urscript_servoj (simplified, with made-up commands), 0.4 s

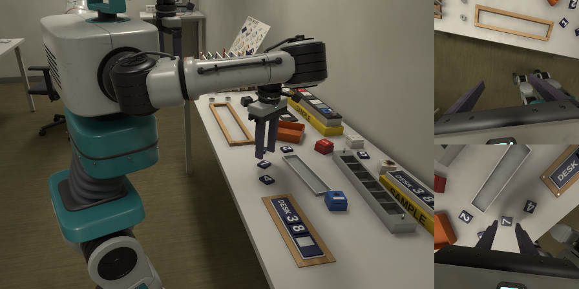R joints 99 28 -111 96 -84 73 -40, 466 -119 52, 0 0 -100, -96 -27 0, 50. L joints -16 125 33 124 -55 81 -134, 337 284 244, 0 0 -100, 0 -100 0, 128. Torso joints 389. Base. Camera -151 -855 568, 46 76 -46, 86 -51 0
right: servoj([1.7196, 0.4938, -1.9348, 1.6766, -1.4644, 1.2684, -0.7023])
right: rq_move(156)
left: servoj([-0.2865, 2.1878, 0.5691, 2.1636, -0.9643, 1.4119, -2.3329])
left: rq_move(0)
set_torso([0.389])
set_base([0.000, 0.000, 0.0000])

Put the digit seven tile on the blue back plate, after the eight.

right: servoj([1.6650, 0.4843, -1.9591, 1.6592, -1.5134, 1.2208, -0.6955])
set_base([0.000, 0.000, 0.0001])
